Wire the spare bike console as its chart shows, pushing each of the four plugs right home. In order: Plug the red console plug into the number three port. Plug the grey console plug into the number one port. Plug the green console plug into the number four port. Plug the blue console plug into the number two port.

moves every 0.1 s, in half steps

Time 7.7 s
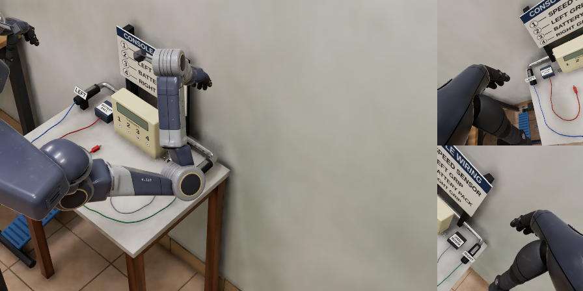C546 R492808591500600500545500589096t515488623i521606624m504606625r487607622l472604602e492821527 L374805629500600500455500411096t515512623i521394624m504394625r487393622l472396602e305806616

R500498497 L500498497
Lm500502500
Li498500500m500519499r500511501l500502501
Li496500500m500544485r500542494l502524507
Li495500500m502555462r502563467l506554496
Lm502540457r503550448l507560468
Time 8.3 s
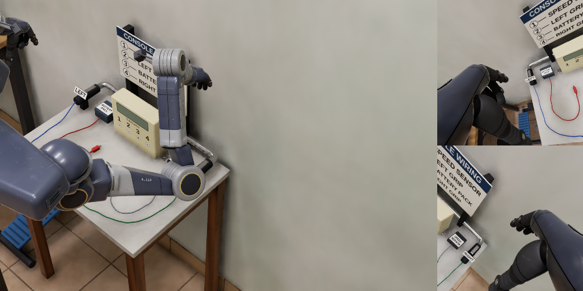C546 R492808591500600500545500589096t515488623i521606624m504606625r487607622l472604602e492821527 L374805629500600500455500411076t515512623i517395624m505448598r488451601l476439605e305806617

Li498500500m502516470l505537455
L498500499m501504487l501510465
Lm500501494l500500486
R498500499 Lm500500496r500499495l500499495
Lm500500497l501499497 B499497498
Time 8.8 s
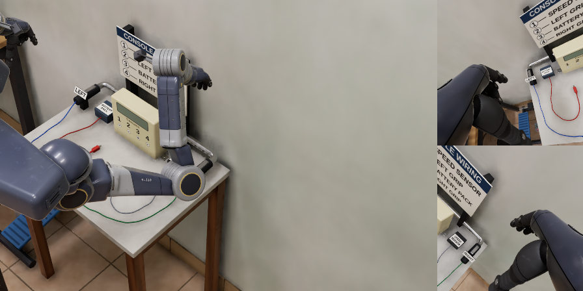C546 R492808591500600500545500589096t515488623i521606624m504606625r487607622l472604602e492821527 L374805630500600500455500411072t515512623i515395624m506456575r490460568l479461561e305806617

Lr500500498l501500498 B495489492
Lr500500499l500500499 B490478484
B484468476
B480459469
B476452464
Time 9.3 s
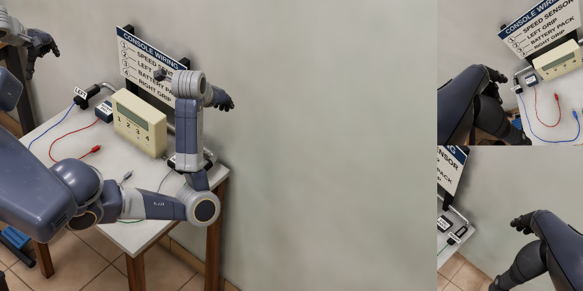C546 R506808571500600500551500586096t515488623i521606624m504606625r487607622l472604602e502821507 L391805618500600500449500414072t515512623i515394624m506457574r490460566l479461560e322806609

B473447460
B471444458
B471442456
R497498498 B471443457
B473446459
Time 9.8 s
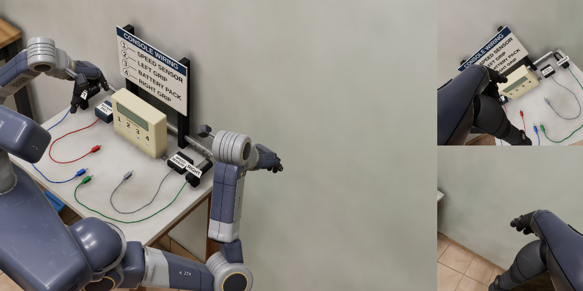C546 R537808514500600500565500576096t515488623i521606624m504606625r487607622l472604602e520821458 L432805580500600500435500424072t515512623i515394624m506457574r490460566l479461560e358806587

B475450462
B478456467
B483465473
B488475480
B493485488
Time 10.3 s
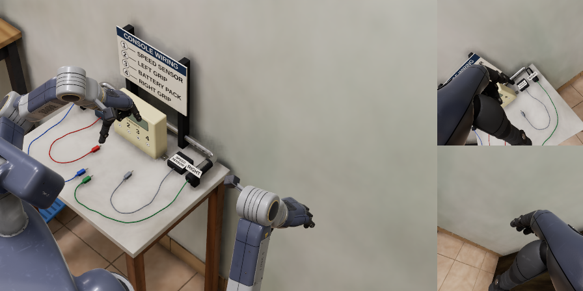C546 R549808480499600500572500569096t515488623i521606624m504606625r487607622l472604602e527821422 L452805556500600500427500431072t515512623i515394624m506457574r490460566l479461560e382806568

hold
hold
hold
hold
hold
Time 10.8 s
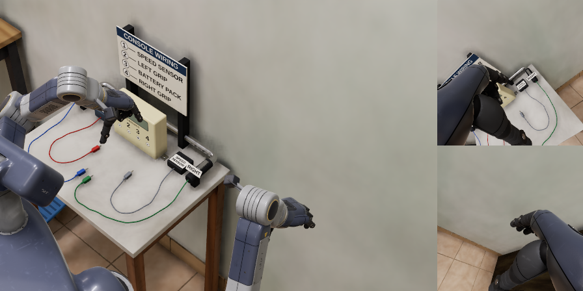C546 R549808479500600500573500568096t515488623i521606624m504606625r487607622l472604602e527821419 L452805556500600500427500432072t515512623i515394624m506457574r490460566l479461560e383806567

hold
L498498496
hold
hold
hold
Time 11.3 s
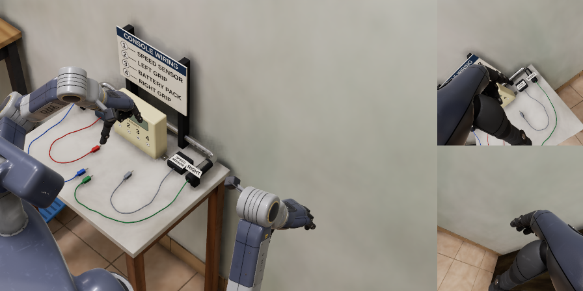C546 R550808479500600500573500568096t515488623i521606624m504606625r487607622l472604602e527821419 L452805556500600500427500432072t515512623i515394624m506457574r490460566l479461560e383806567

L485512514t500495501i500505501e471504496
L472526532t500488501i500511501e431508492
L456538550t500488501i500512501e403512484
L447548563t500487500i500513500e389510472
L445552566500496497500t500488500i500513500e403530464
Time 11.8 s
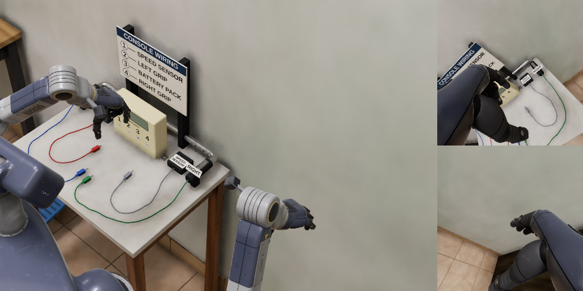C546 R550808479500600500573500568096t515488623i521606624m504606625r487607622l472604602e527821419 L444813566499600500427499432051t515498624i515409625m506457574r490460566l479461560e364808564

L447548563500492493500t500487500i500513500e430552460
L456542554501484488500t500487500i500513500e448562460
L462538546500474483500t500489500i500512500e457560457
L462538542501470481500t500491500i500511500
L464538540501470481500t500492500i500504500
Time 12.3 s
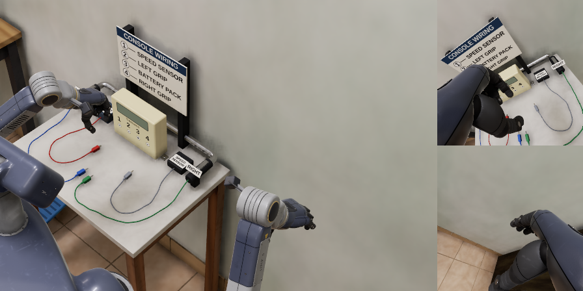C546 R550808479500600500573500568096t515488623i521606624m504606625r487607622l472604602e527821419 L432826582513599501443509418021t515479624i516430625m506457574r490460566l479461560e349823552

L465538539500472480500t500498500i500504500e487572449
L465540539500472480500t500497500
L466542540501470481500t500497499i500504499
L467542538501470481500t501482495i502516495m500500498r500500498l500500498
L469544537501472481500t500496499i500504499m500499500r500500499l501500500
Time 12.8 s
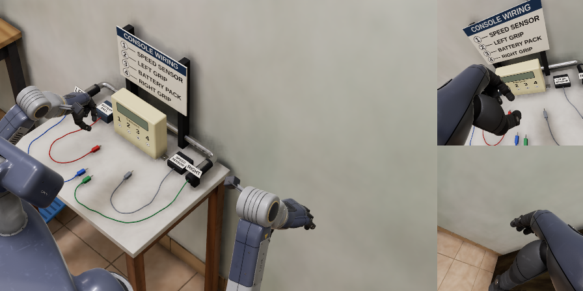C546 R550808479500600500573500568096t515488623i521606624m504606625r487607622l472604602e527821419 L424838594531595507470517406003t516467622i517441623m506457573r490460565l478461559e346842537

L469546537501472481500t501488497i501511497m500500498r500500498l500500498
L471548536500470480500t499508503i498491503m500500501r500500501l500500501
L473550534500470480500e519546447
L474552533501472481500
L475552531501472481500
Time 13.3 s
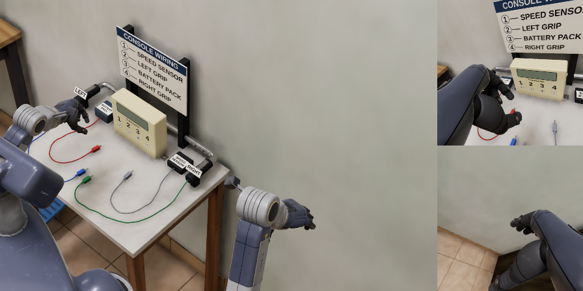C546 R550808479500600500573500568096t515488623i521606624m504606625r487607622l472604602e527821419 L418850603544589516496519402012t515473625i515434625m506456574r490460566l478461559e351855521

L476552530500470480500
L479554529500470480500i500499500
L480556528501472481500e558536453
L481558526500472483500e559532456
L484558525498470482500e546522464
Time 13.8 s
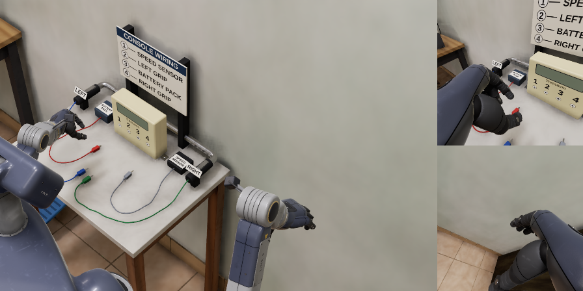C546 R550808479500600500573500568096t515488623i521606624m504606625r487607622l472604602e527821419 L412867613554579530529516406014t515474625i515433625m506456574r490460566l478461560e364865508

L484558525500470480500e535514471
L484560525501470481500
L485560524501470481500
L489560522500472480500
L491560523500472480500
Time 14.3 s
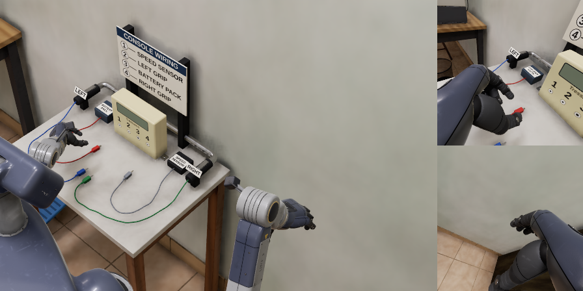C546 R550808479500600500573500568096t515488623i521606624m504606625r487607622l472604602e527821419 L409883621558569545556507417014t515474625i515433625m506456574r490460566l478461560e372868502

L494562523501470481500
L497562518500472483500
L502556514499480487500
L505546511500488493500
L502526504
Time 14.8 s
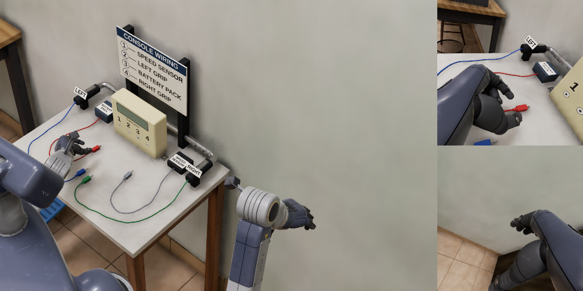C546 R550808479500600500573500568096t515488623i521606624m504606625r487607622l472604602e527821419 L410898626556562555570500429014t515474625i515433625m506456574r490460566l478461560e376869503

hold
hold
L498498499
hold
L499500502
L500506510496500502500
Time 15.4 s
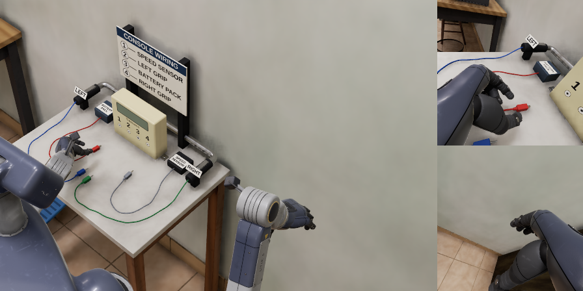C546 R550808479500600500573500568096t515488623i521606624m504606625r487607622l472604602e527821419 L410899626556562555570500429014t515474625i515433625m506456574r490460566l478461560e376869504

L506512519493500507500
L509520529489500512500e482486559
L510526534488500513500
L511530535489500512500
L512530531491500509500
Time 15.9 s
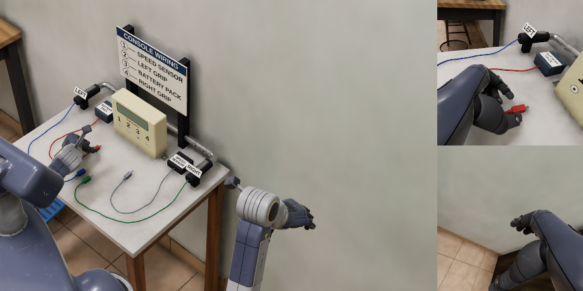C546 R550808479500600500573500568096t515488623i521606624m504606625r487607622l472604602e527821419 L412906635549573548570500429014t515474625i515433625m506456574r490460566l478461560e373865518

L508528520494500505500
L503526510t500497500i500501500
L499522502t501498500i500502500
L498514499
L498514496t499499499
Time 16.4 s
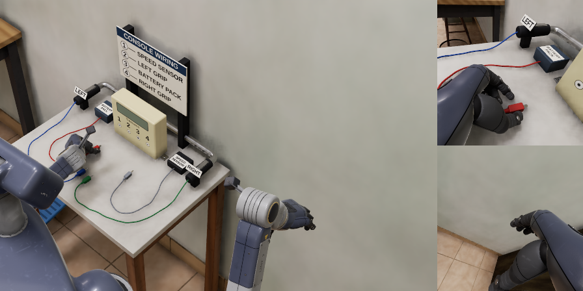C546 R550808478500600500573500568096t515488623i521606624m504606625r487607622l472604602e527821419 L413911637548574548570500429012t517473625i516434625m506456574r490460566l478461560e374863523

Lt498494499i500504500
Li500505500
Li500505500
Lt499496500i500506500
Li500507499
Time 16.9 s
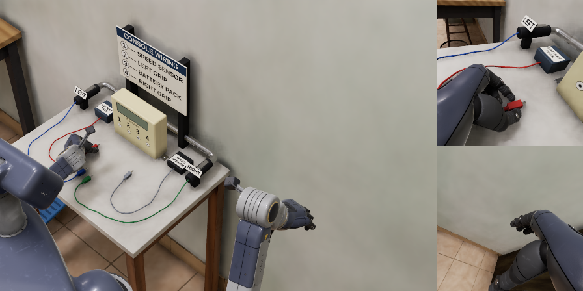C546 R550808478500600500573500568096t515488623i521606624m504606625r487607622l472604602e527821419 L413911637548574548571501429005t516467624i516438626m506457574r490460566l478461560e375863523

Lt499496500i500508499
Lt498496500i500509499
Lt499499500i500504499
Lt499493498i501509497m500500499r500500499l501500499
Lt500488495i502514494m500500497r500500497l501500497
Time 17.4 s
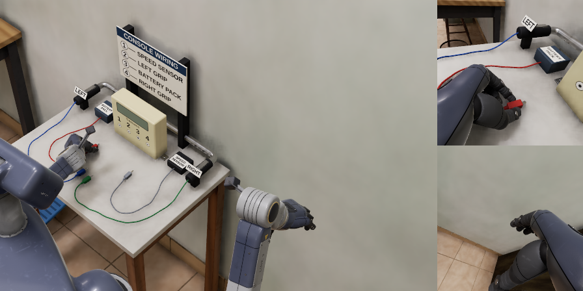C546 R550808478500600500573500568096t515488623i521606624m504606625r487607622l472604602e527821419 L413911637548574548571501429001t516465625i516441626m506456574r490460565l479461559e375863523

L504510495t500486495i502516494
L507496493t500486495i502516494m500500497r500500497l501500497
L516476492m500500497r500500497l501500498
L535452489500496500500m500500497r500500497l500500498
L553440481500490500500t501490497i502511496m500500497r500500497l500500498e515496511
